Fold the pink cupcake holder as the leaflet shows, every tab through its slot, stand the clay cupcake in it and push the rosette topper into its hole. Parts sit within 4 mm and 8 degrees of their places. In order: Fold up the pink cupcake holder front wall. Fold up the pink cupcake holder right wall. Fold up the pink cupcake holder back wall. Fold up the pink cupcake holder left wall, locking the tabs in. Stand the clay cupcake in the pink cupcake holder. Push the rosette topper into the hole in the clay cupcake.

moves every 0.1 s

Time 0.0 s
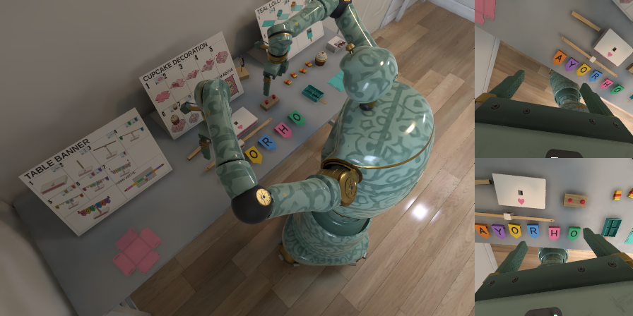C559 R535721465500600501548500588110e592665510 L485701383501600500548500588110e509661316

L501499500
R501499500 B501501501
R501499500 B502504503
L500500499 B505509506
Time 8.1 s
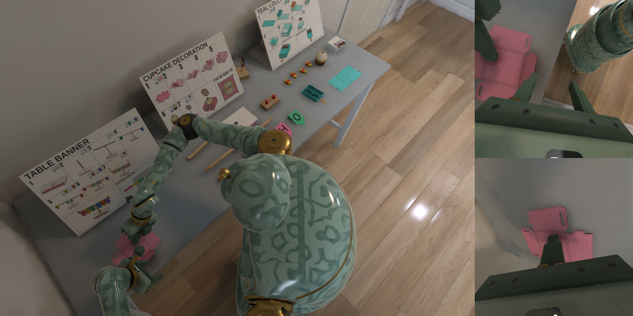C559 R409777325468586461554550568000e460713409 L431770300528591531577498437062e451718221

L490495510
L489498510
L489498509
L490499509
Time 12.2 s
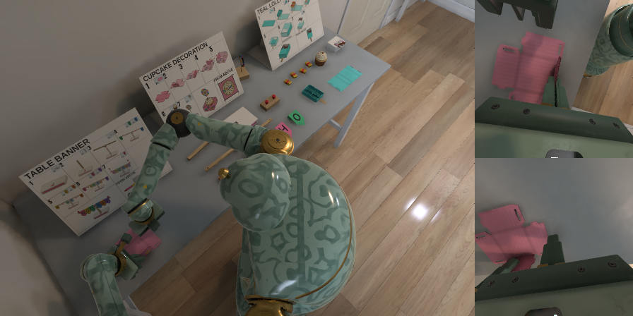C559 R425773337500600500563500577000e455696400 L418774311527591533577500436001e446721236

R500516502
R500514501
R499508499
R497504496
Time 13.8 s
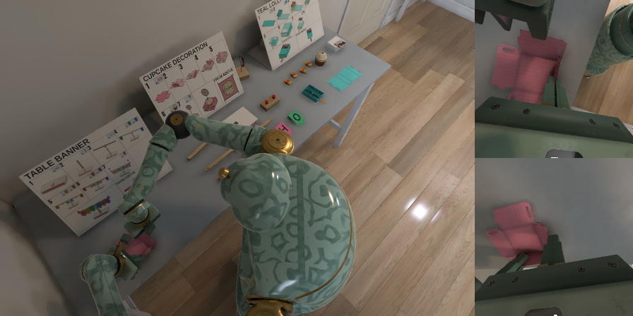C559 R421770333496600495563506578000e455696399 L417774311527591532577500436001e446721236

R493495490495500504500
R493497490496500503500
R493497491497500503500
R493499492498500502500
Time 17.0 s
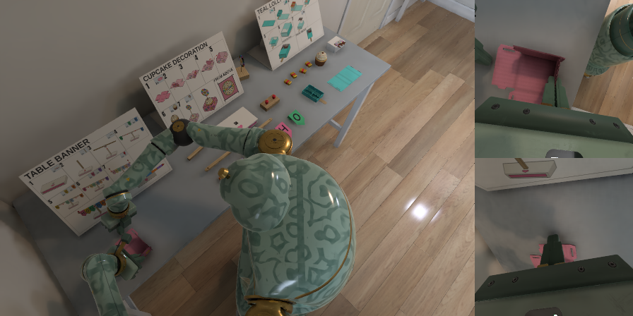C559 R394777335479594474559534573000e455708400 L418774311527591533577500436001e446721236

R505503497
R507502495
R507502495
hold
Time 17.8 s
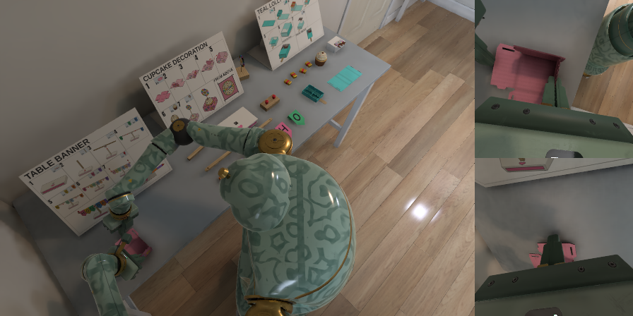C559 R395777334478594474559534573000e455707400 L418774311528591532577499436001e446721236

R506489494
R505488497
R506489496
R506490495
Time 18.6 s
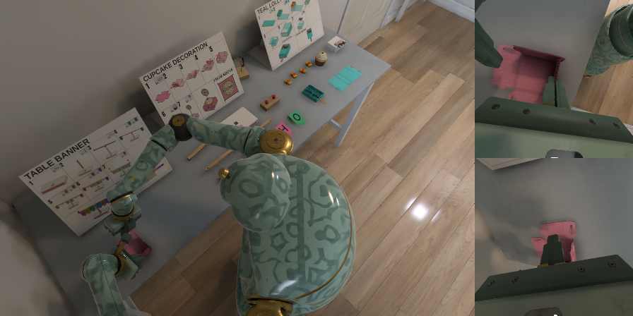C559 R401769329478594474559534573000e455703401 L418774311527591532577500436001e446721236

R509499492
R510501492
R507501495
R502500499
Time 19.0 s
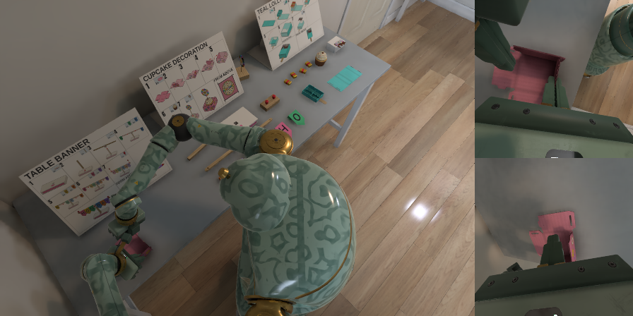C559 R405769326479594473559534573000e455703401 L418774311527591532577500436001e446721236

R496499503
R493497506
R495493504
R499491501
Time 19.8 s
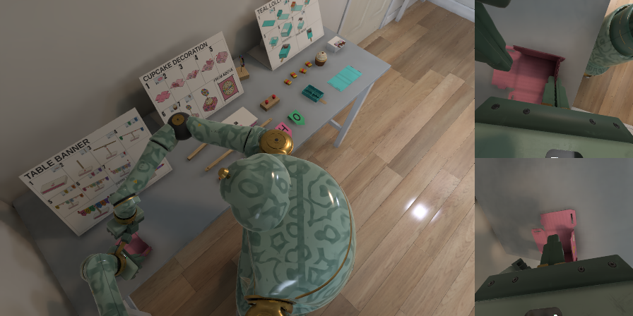C559 R405766326479594473559534573000e455701401 L418774311527591533577500436001e446721236

R501504500
R500504500
R500503500
hold
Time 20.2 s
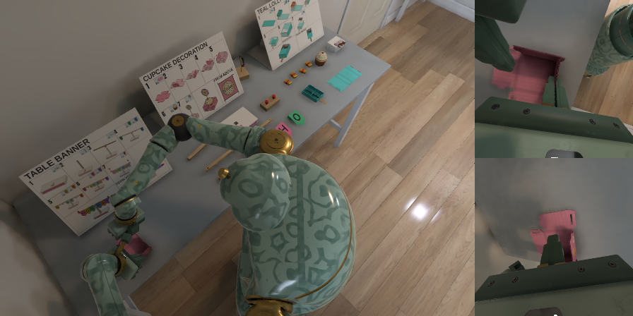C559 R405768326479594473559534573000e455702400 L418774311527591532577500436001e446721236

hold
hold
R494490506
R486484512
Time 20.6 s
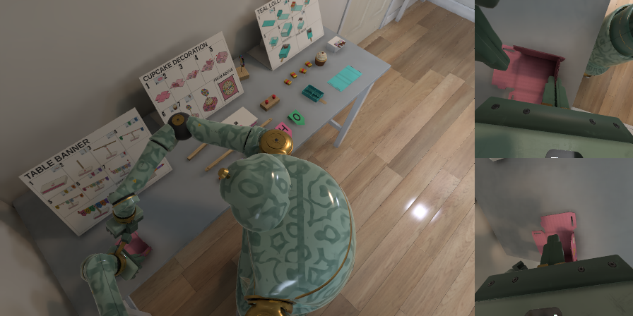C559 R403765328478594473559534573000e455701401 L418774311527591533577500436001e446721236

R477491519
R473505523
R482519516
R493526506
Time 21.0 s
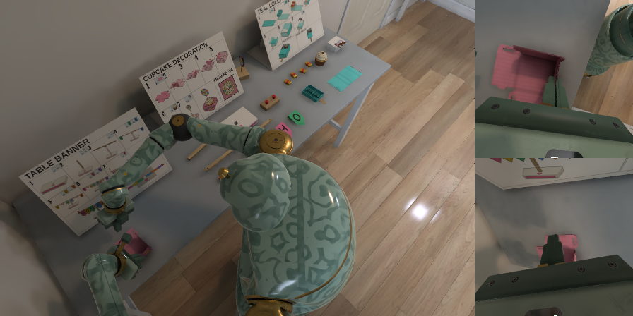C559 R394769335479594474559534573000e455703401 L418774311527591532577500436001e446721236

R499526501
R501522500
R501514500
R502508499
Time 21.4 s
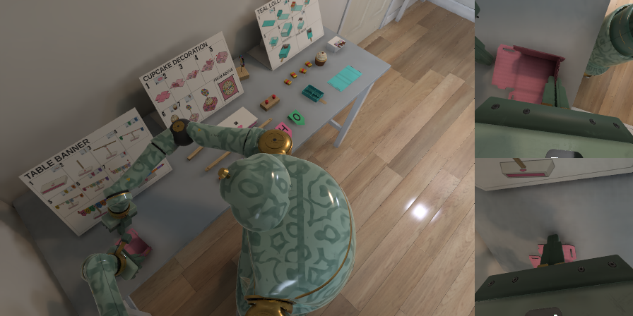C559 R394777335479594474559534573000e455708400 L418774311527591532577500436001e446721236

R505503496
R508502493
R507502494
R506501495
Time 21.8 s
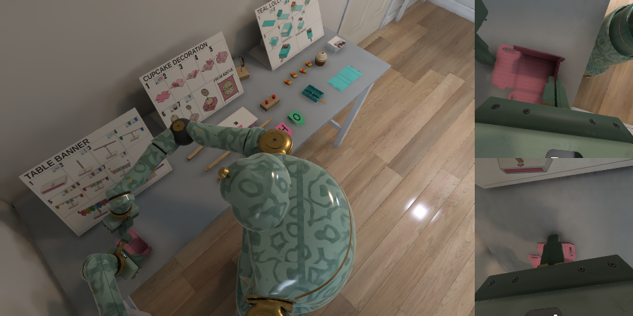C559 R395777334477594474559534573000e455708400 L418774311527591532577499436001e446721236

R505499495
R505497495
R505493495
R506490495
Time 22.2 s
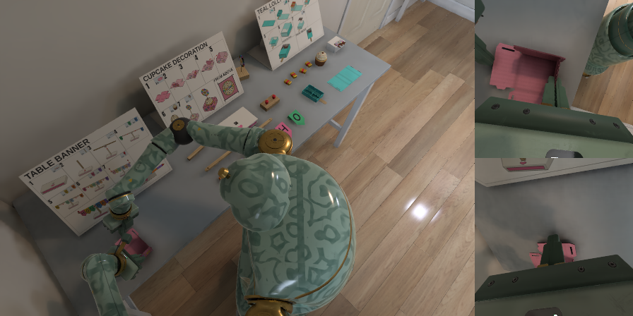C559 R396775334477594474559534573000e455707400 L418774311528591532577499436001e446721236

R507490494
R508490493
R506489495
R507490495
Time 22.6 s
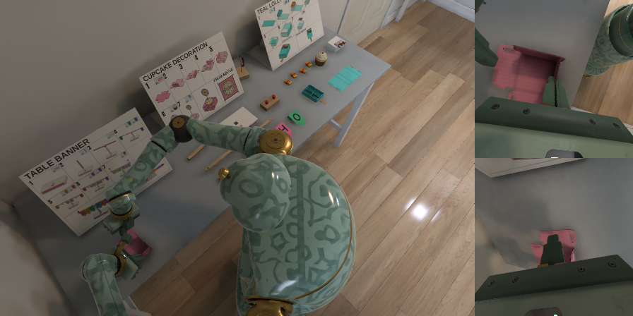C559 R399771331478594474559534573000e455705401 L418774311527591532577499436001e446721236

R507491495
R508492494
R508494493
R509496493
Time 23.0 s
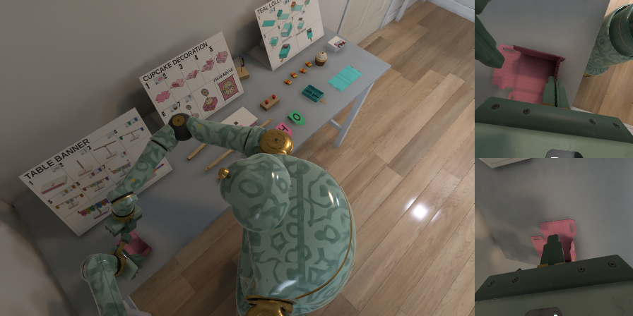C559 R402768328478594474559534573000e455703401 L418774311527591532577500436001e446721236

R509499493
R509501493
R506501495
hold
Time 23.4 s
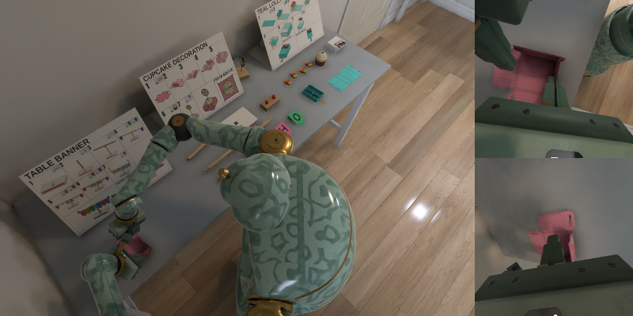C559 R405769326479594473559534573000e455702401 L418774311527591532577500436001e446721236

R497499503
R494497506
R495493504
R498491501
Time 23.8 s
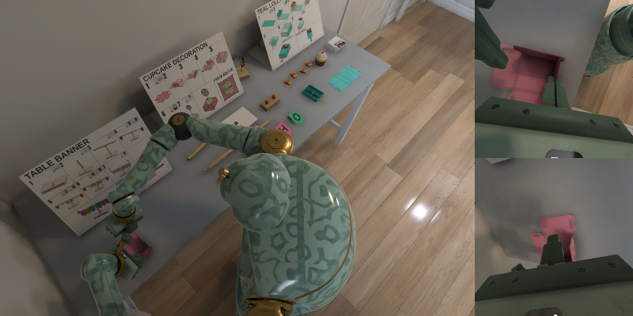C559 R403767328479594473559534573000e455702401 L418774311527591532577500436001e446721236

R503494497
R507498494
R506501495
R502503498
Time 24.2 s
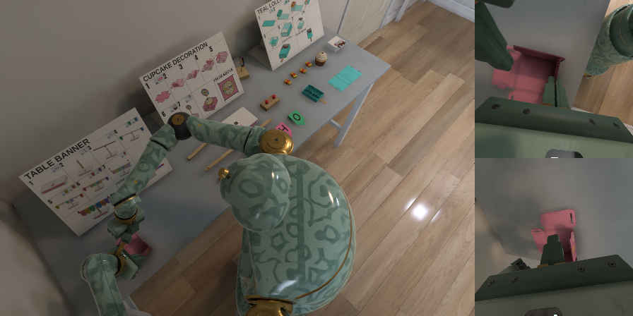C559 R405766326479594473559534573000e455701401 L418774311527591532577500436001e446721236

R500504500
R500504500
hold
R501501500
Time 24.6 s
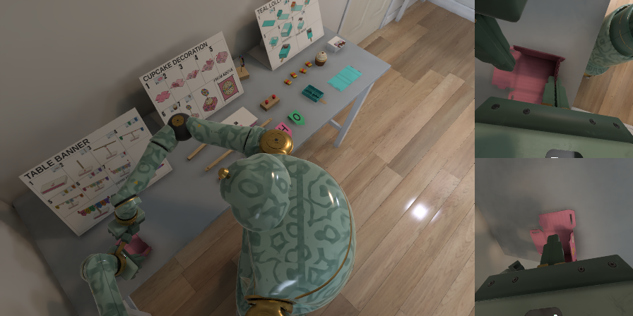C559 R405768326479594473559534573000e455702400 L418774311527591532577500436001e446721236

hold
hold
R493491506
R485484512
R477491519
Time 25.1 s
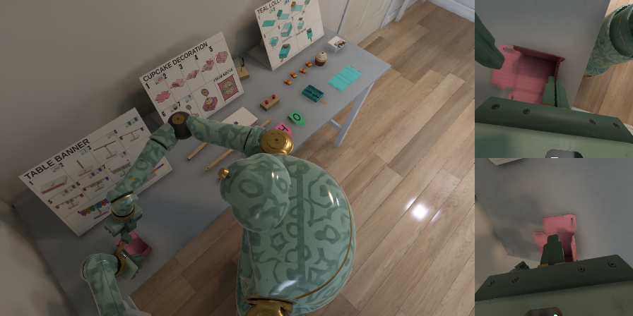C559 R402764328478594473559534573000e455700401 L418774311527591532577500436001e446721236

R473505523
R482518516
R493526506
R499527500
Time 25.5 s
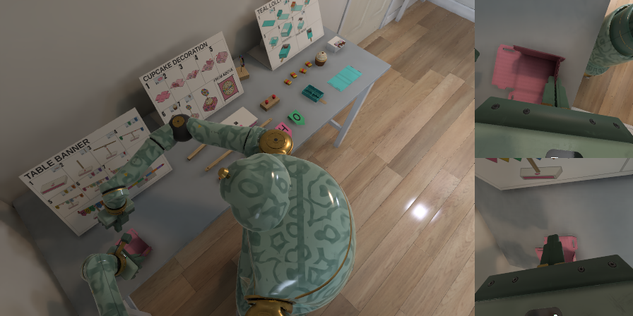C559 R394771335479594474559534573000e455704401 L418774311527591532577500436001e446721236

R501521500
R501514500
R502508499
R505503496
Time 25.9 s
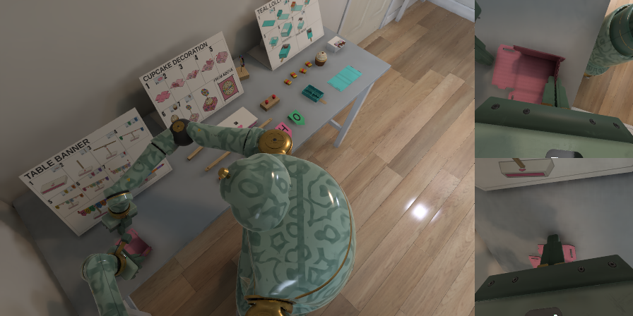C559 R394777335478594474559534573000e455708400 L418774311527591532577500436001e446721236

R509502493
R509502493
hold
R506500495
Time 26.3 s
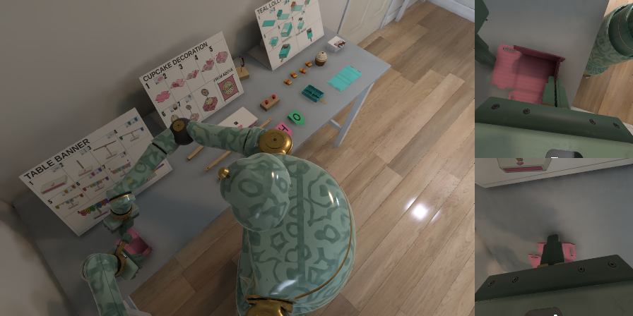C559 R395777334477594474559534573000e455708400 L418774311528591532577499436001e446721236

R506497495
R506493495
R505491495
R507490494
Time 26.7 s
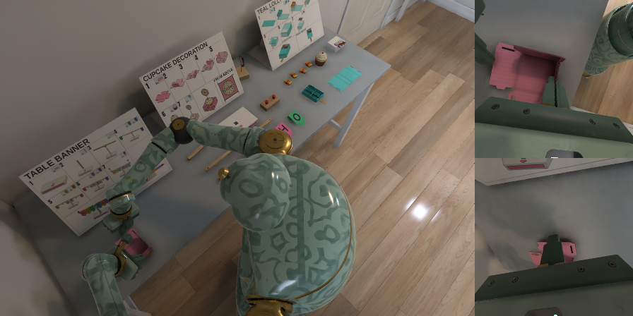C559 R396775334477594474559534573000e455706401 L418774311528591532577499436001e446721236

R508490493
R509491492
R510491491
R511493491
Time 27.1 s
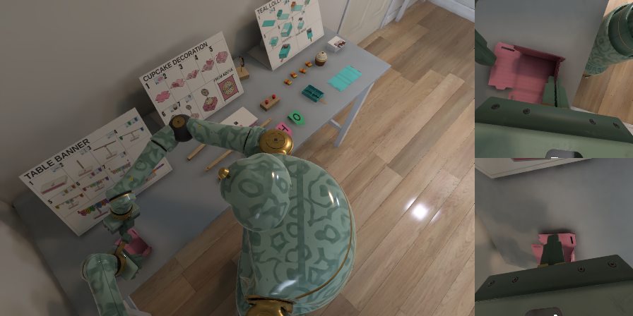C559 R399771331478594474559534573000e455704401 L418774311528591532577499436001e446721236

R508492493
R508493494
R509495493
R509498493
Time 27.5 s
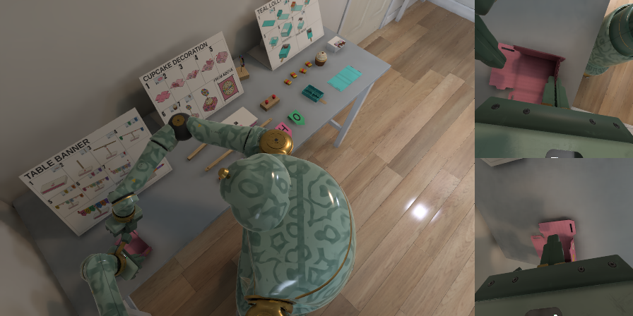C559 R403768328478594474559534573000e455702401 L418774311527591532577499436001e446721236

R509500493
R506501495
R502501499
R497499503
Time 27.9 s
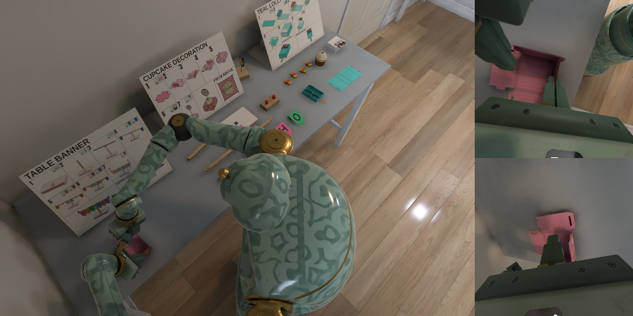C559 R405769326478594473559534573000e455702401 L418774311527591532577500436001e446721236

R494496506
R495493504
R498491501
R503494497
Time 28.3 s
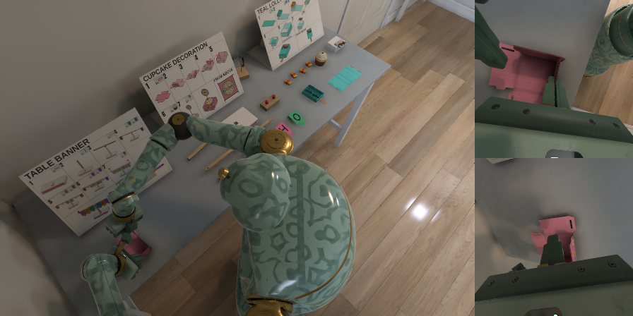C559 R403766328479594473559534573000e455701401 L418774311527591532577500436001e446721236

R507498494e500503500
R506501495
R502503498
R500505499
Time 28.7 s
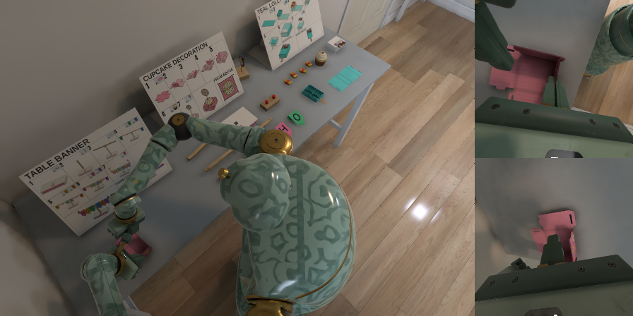C559 R405766326479594473559534573000e455702401 L418774311527591532577500436001e446721236

R500505500
hold
hold
hold
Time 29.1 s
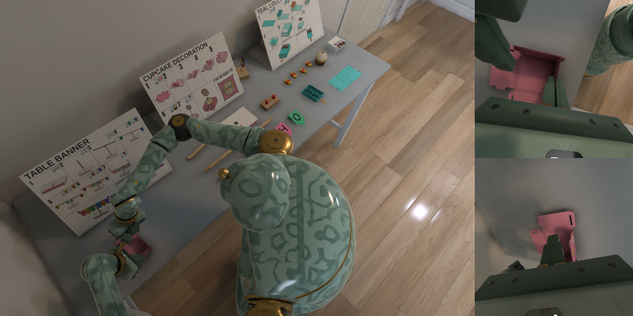C559 R405768326479594473559534573000e455703401 L418774311527591532577500436001e446721236

R494491506
R486484513
R477491519
R472505522
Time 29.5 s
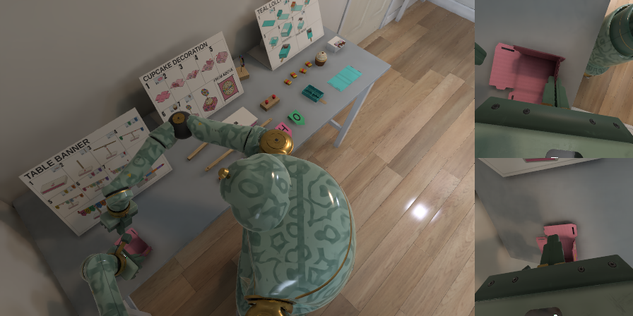C559 R397764332479594474559534573000e455701402 L418774311527591533577500436001e446721236

R481519515
R493526506
R499526501
R500522500
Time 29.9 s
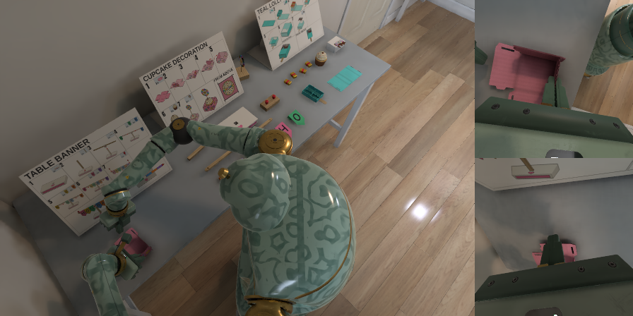C559 R394774335479594474559534573000e455707400 L418774311527591532577500436001e446721236

R501514500
R502508499
R506503495
R510502492
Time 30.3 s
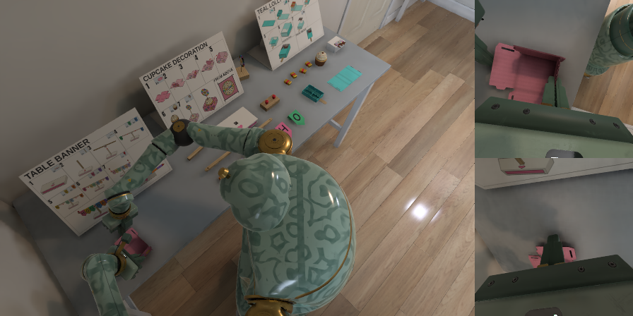C559 R395777334478594474559534573000e455709400 L418774311527591532577500436001e446721236

R509502493
hold
R506499495
R506497495
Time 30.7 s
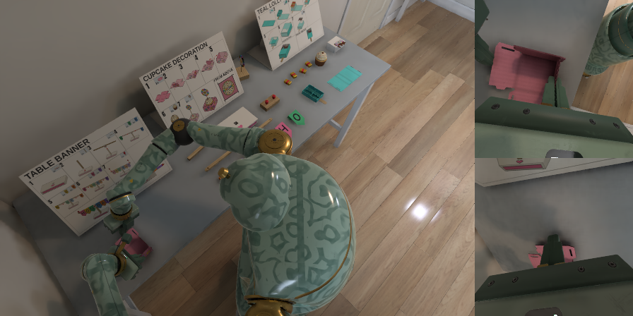C559 R396777334477594474559534573000e455708400 L418774311528591532577499436001e446721236

R505494495
R506493494
R506492494
R507492493
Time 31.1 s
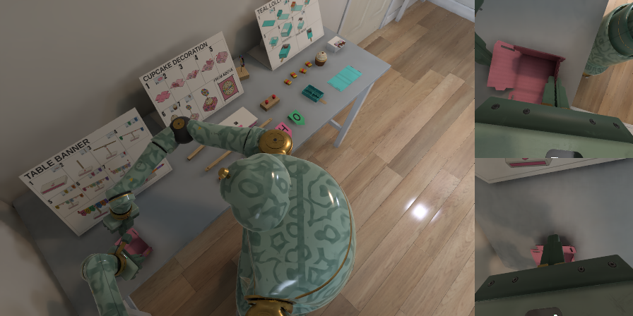C559 R397773333478594474559534573000e455706401 L418774311528591532577499436001e446721236

R508491493
R509491493
R508492493
R508493493
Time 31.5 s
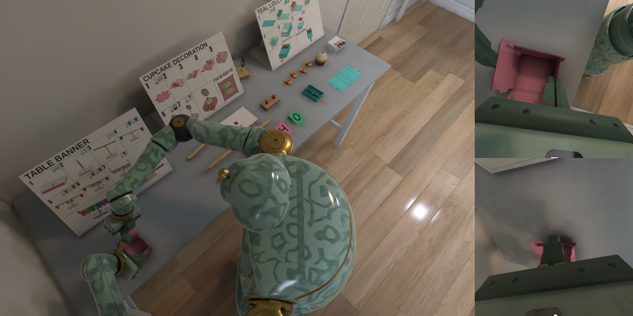C559 R400770330478594474559534573000e455704401 L418774311528591532577499436001e446721236

R508494494
R509494494
R509497493
R509500492
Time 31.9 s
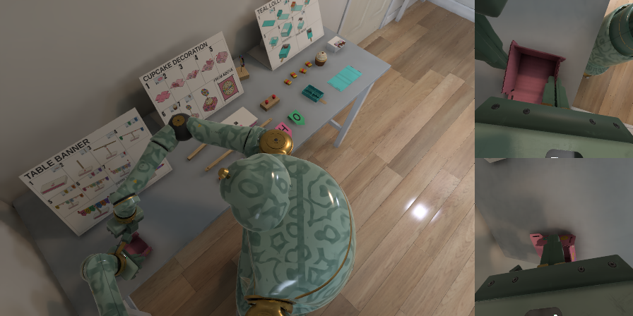C559 R404768327478594474559534573000e455703401 L418774311527591532577499436001e446721236

R507501494
R504501497
R500500499
R497498502
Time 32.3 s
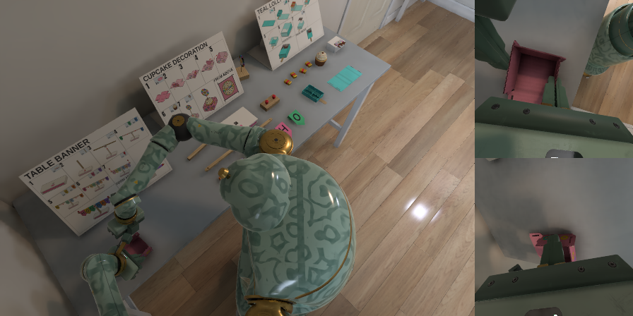C559 R404768327478594474559534573000e455703401 L418774311527591532577499436001e446721236

R496493503
R498491502
R503494497
R507498494
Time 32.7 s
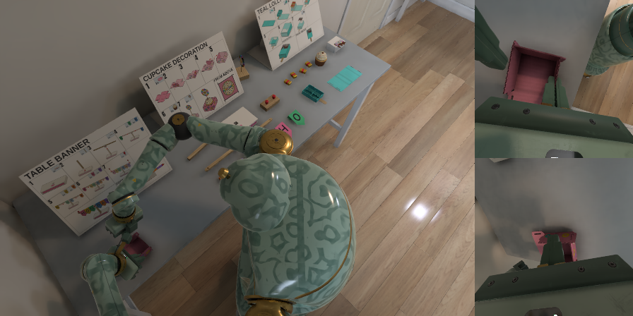C559 R404766327479594473559534573000e455701401 L418774311527591532577500436001e446721236

R506501495
R502504498
R500505500
R500504500
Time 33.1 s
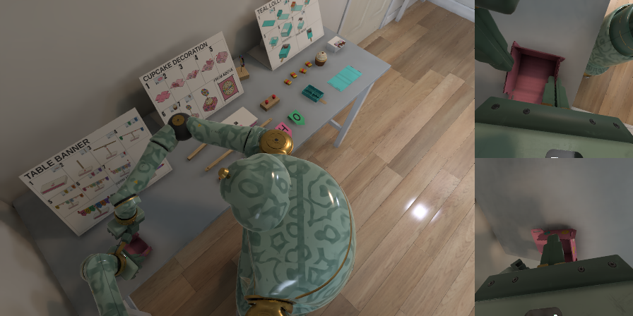C559 R405767326478594473559534573000e455702401 L418774311527591532577500436001e446721236

R500504500
hold
hold
L500501500500500500529
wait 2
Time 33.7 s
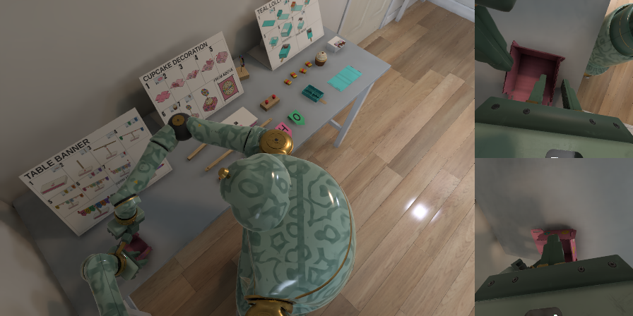C559 R405767326478594473559534573000e455702401 L418775311527591532577499436030e446721236

R501504500
L496499496498500502500
L489498486494500505500
L482497479491500508500
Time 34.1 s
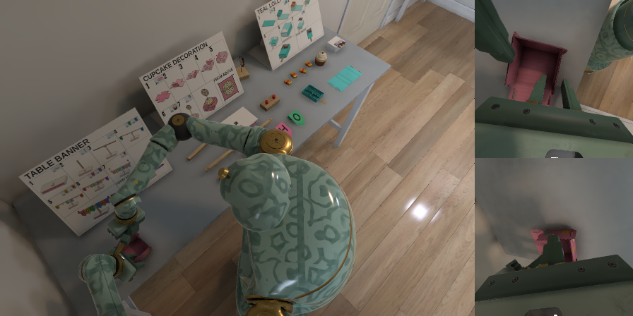C559 R405767326478594473559534573000e455702401 L416774309524593529577500436030e446720235

L476497476488500510500
L472498481487499511500
L468498492487500511500
L468498501488500510500
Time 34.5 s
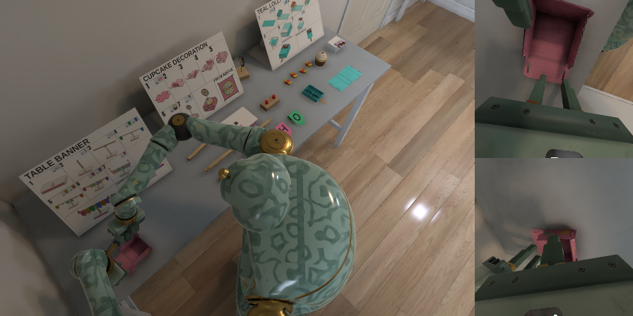C559 R405767326478594473559534573000e455702401 L402773301507599509577500436030e444715239

L472498504489500509500
L481498503492500506500
L491499502
hold
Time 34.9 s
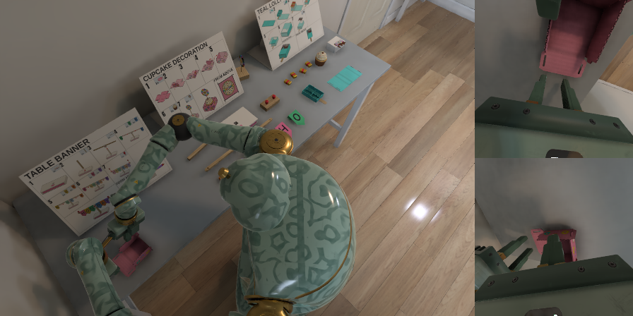C559 R405767326478594473559535573000e455702401 L395773302501600500577499437030e442712248

L501500501500500501500
hold
L500499500
hold
hold
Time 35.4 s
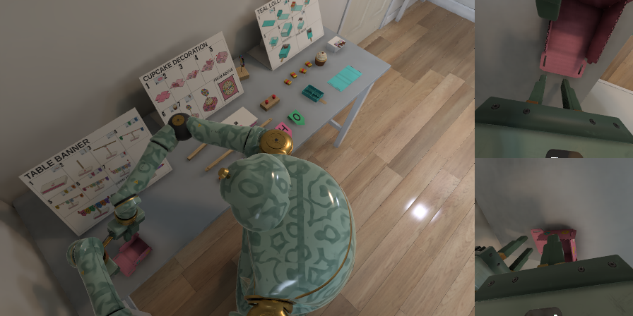C559 R405767326478594473559535573000e455702401 L395773302500600500577500437030e442712248

L500500500
hold
L500500500
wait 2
L500509499500499500500
L500517498
L501514499
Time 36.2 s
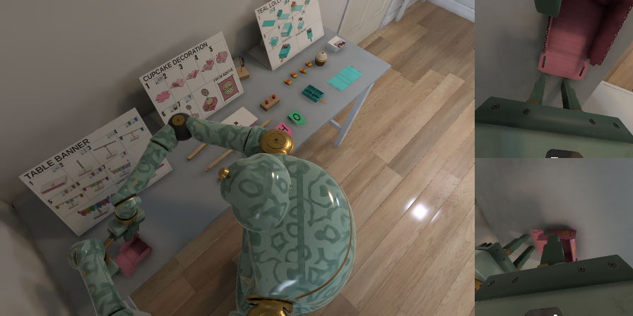C559 R405767326478594473559535573000e455702401 L395777302500600500578500437030e442714248

L502508501
L503503503
L504502505
L504502506
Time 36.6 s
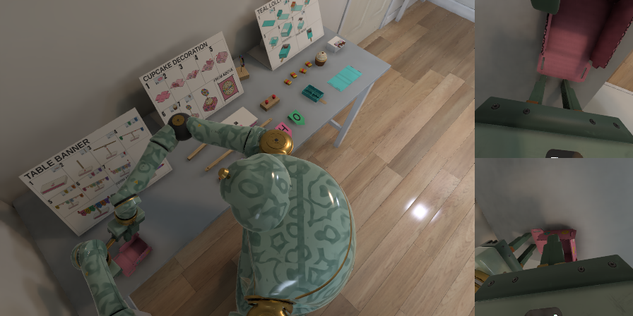C559 R405767326478594473559534573000e455702401 L395778302499600499578500437030e442715248

R500504500 L505501506
L505499506
L504496506
L504492506
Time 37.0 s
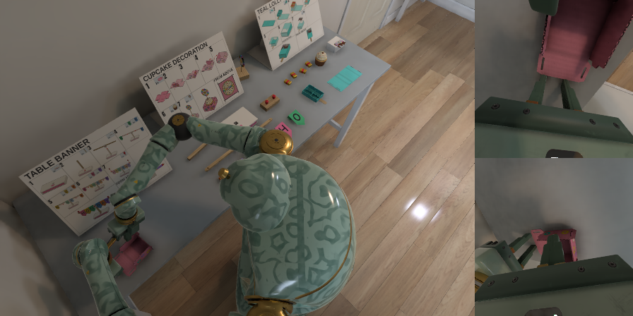C559 R405767326479594474559534573000e455702401 L396778302499600498578500437030e442715248

L504490507502500499500
L505490508505500497500
L504489505507500495500
L505490505508500493500
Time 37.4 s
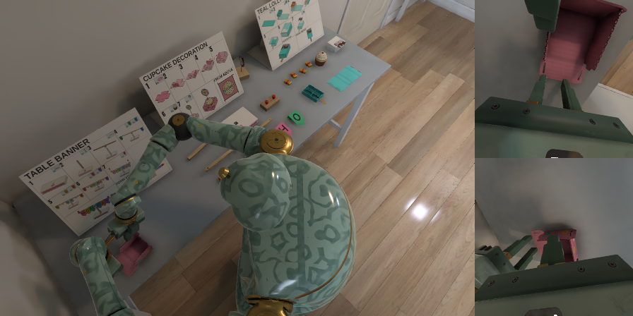C559 R405767326479594473559534573000e455702401 L397774305502600503578500437030e442714248

L505491506509500492500
L506493508509500493500
L507495508508500494500
L508497509508500494500
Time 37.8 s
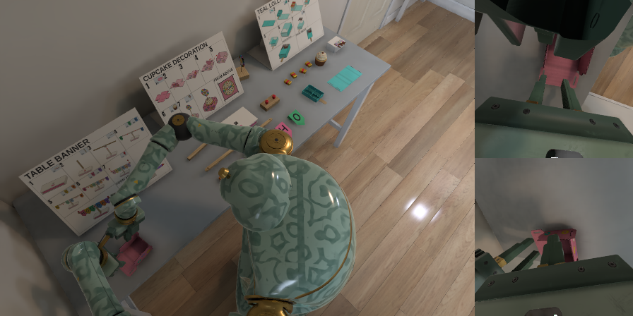C559 R405767326478594473559534573000e455702401 L400770308513598517578500437030e442714247

L507498509507500494500
L506500508504500496500
L506501507502500498500
L504502504
